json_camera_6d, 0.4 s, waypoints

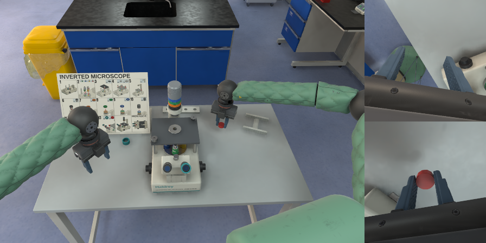R 191 12 1234, -1 70 71, 91 30 -28, 29. L -298 145 903, -2 71 71, 61 -55 57, 67. Camera 950, 2 -71 -71
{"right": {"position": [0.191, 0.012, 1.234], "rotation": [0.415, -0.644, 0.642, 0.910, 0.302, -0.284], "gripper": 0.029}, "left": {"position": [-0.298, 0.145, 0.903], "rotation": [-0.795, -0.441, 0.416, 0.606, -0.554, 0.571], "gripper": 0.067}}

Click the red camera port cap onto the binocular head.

{"right": {"position": [0.145, 0.037, 1.077], "rotation": [0.230, -0.689, 0.687, 0.973, 0.171, -0.154], "gripper": 0.017}, "left": {"position": [-0.298, 0.145, 0.903], "rotation": [-0.795, -0.441, 0.416, 0.606, -0.554, 0.571], "gripper": 0.067}}
